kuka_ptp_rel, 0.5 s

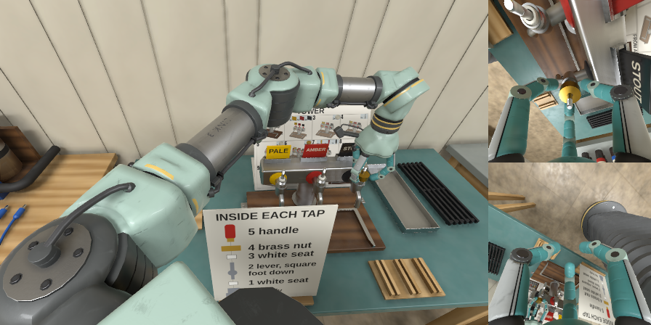R joints 120 54 -98 119 -107 118 63, 396 -260 369, 0 0 -100, -79 62 0, 35, tips 0 -25 147, 22 13 147, -22 13 146. L joints 95 19 -99 59 -114 103 62, 632 151 219, 0 0 -100, 58 81 0, 41, tips 0 28 146, 24 -14 146, -24 -14 146. Torso joints 388. Base. Head 45 42. Camera 86 58 669, 52 53 -67, 71 -71 0

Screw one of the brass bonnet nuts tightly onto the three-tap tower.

L: PTP_REL {A1 -2.24, A2 0.36, A3 5.23, A4 0.36, A5 -6.09, A6 3.73, A7 57.77}
L: GRIP(31.8)
L: SET_thumb({thumb_x 0.0, thumb_y -4.5, thumb_z 0.0})
L: SET_index({index_x -4.1, index_y 3.1, index_z 0.0})
L: SET_middle({middle_x 4.3, middle_y 3.5, middle_z 0.0})
